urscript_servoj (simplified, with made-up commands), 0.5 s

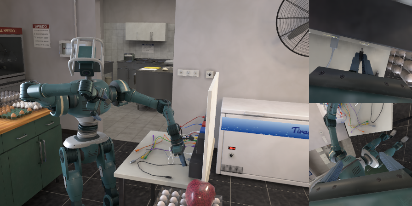R joints -62 141 74 79 -18 94 -172, 418 -114 412, -48 61 -62, 35 -52 -78, 110. L joints 74 38 -87 71 61 -74 74, 609 299 61, 27 21 -94, 59 -81 -1, 10. Torso joints 489. Base. Camera 1606 -738 771, -75 61 -24, 63 78 2
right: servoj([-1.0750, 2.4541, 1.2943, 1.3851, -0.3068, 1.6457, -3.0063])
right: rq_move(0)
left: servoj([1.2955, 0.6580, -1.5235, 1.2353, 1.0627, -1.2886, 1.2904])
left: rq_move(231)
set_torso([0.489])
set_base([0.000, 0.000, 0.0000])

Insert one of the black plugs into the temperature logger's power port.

left: servoj([1.2946, 0.6452, -1.5184, 1.1938, 1.0633, -1.2681, 1.2567])
left: rq_move(254)
